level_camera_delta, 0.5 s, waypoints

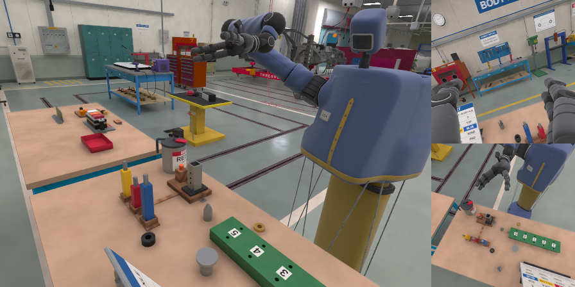R -18 17 882, -80 7 -59, -53 37 76, 152, tips 0 -92 177, 15 90 178, -15 90 178. Base. Camera 657, 2 39 92, 100 -5 0

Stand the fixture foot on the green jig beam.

R499501500500500500500 B370544518
